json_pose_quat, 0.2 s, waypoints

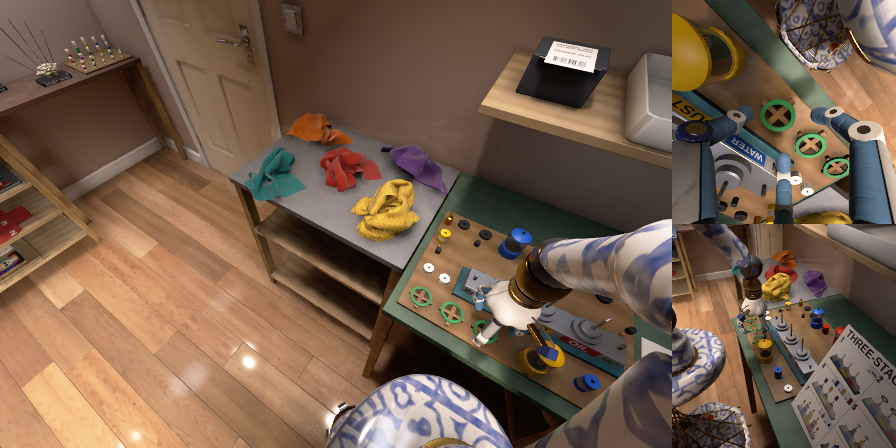R 366 31 65, -1 0 -100, -25 97 0, 72, tips 0 -47 147, 37 21 147, -37 21 147. Base. Camera 5 192 682, 53 34 -78, 54 -84 0
{"arm": {"position": [0.366, 0.031, 0.065], "rotation": [0.005, 0.124, -0.992, 0.002], "gripper": 0.072, "thumb": [0.000, -0.047, 0.147], "index": [0.037, 0.021, 0.147], "middle": [-0.037, 0.021, 0.147]}, "base": [0.000, 0.000, 0.000]}

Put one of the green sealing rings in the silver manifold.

{"arm": {"position": [0.365, 0.030, 0.059], "rotation": [0.002, 0.123, -0.992, 0.001], "gripper": 0.067, "thumb": [0.000, -0.045, 0.147], "index": [0.036, 0.021, 0.147], "middle": [-0.036, 0.021, 0.147]}}
